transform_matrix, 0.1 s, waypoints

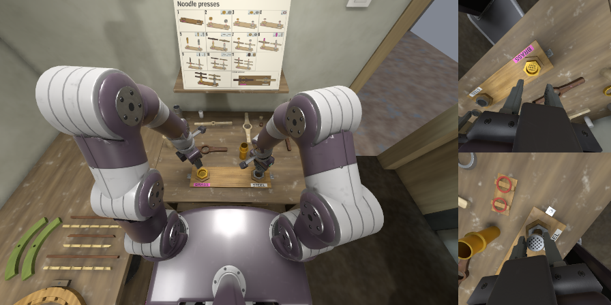R 357 -147 97, 11 -13 -99, -76 -65 1, 37. L 349 147 153, 6 -7 -100, 74 67 0, 45. Base. Head 0 57. Camera 12 0 745, 54 0 -84, 0 -100 0
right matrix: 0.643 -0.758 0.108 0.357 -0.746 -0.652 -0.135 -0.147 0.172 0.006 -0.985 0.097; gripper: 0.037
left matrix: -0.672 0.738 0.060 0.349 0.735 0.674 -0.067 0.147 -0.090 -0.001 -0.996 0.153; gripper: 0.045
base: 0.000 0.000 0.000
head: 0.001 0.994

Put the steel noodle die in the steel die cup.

right matrix: 0.617 -0.781 0.102 0.351 -0.768 -0.625 -0.138 -0.150 0.172 0.007 -0.985 0.075; gripper: 0.027
left matrix: -0.671 0.739 0.061 0.349 0.735 0.674 -0.068 0.147 -0.091 -0.001 -0.996 0.154
head: -0.016 0.991
